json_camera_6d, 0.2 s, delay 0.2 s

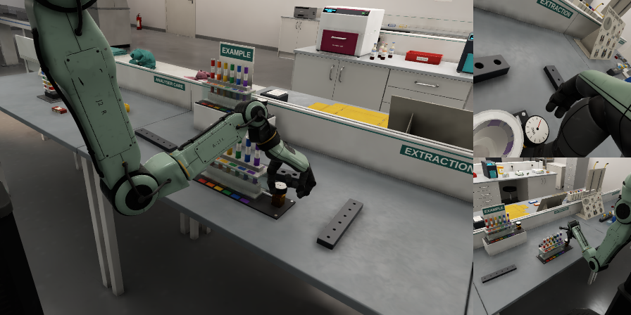R 147 94 965, -5 89 45, 100 6 -1, 57, tips 20 16 149, 31 92 150, 8 92 149, -13 48 79. Base. Camera 587, 5 -89 -45
{"arm": {"position": [0.147, 0.094, 0.965], "rotation": [0.032, -0.449, 0.893, 0.998, 0.059, -0.007], "gripper": 0.057, "thumb": [0.020, 0.016, 0.149], "index": [0.031, 0.092, 0.150], "middle": [0.008, 0.092, 0.149], "ring": [-0.013, 0.048, 0.079]}, "base": [0.000, 0.000, 0.000]}

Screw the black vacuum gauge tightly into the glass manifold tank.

{"arm": {"position": [0.142, 0.088, 0.977], "rotation": [0.038, -0.451, 0.892, 0.998, 0.061, -0.012], "gripper": 0.042, "thumb": [0.025, 0.023, 0.149], "index": [0.031, 0.092, 0.150], "middle": [0.008, 0.092, 0.149], "ring": [-0.013, 0.049, 0.079]}, "base": [0.000, 0.000, 0.000]}
